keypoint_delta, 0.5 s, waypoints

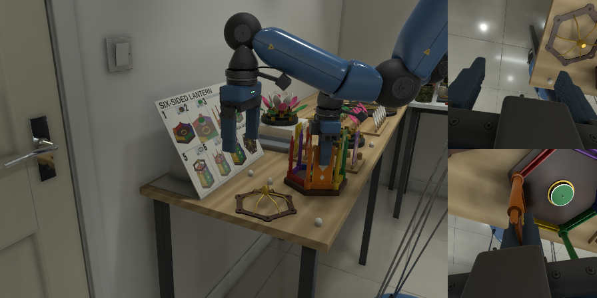R 283 382 966, 0 100 0, 2 0 100, 6. L 38 254 762, 0 100 0, 51 0 86, 94. Base. Camera 489, 0 34 94, 100 0 0

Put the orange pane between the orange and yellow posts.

R500513500500501504500501495 L500500500 B500500500
